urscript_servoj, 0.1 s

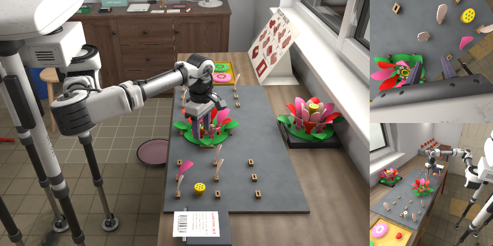R joints 80 103 -81 118 104 -92 74, 641 -139 137, 2 -2 -100, -57 -82 0, 48. Torso joints 532. Base. Camera 628 -945 733, -4 82 -57, 100 3 -3
servoj([1.3891, 1.7935, -1.4084, 2.0572, 1.8153, -1.5994, 1.2942])
rq_move(144)
set_torso([0.532])
set_base([0.000, 0.000, 0.0000])

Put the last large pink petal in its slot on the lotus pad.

servoj([1.5244, 1.7401, -1.3759, 2.0682, 1.7953, -1.6470, 0.8508])
set_base([0.000, 0.000, -0.0002])
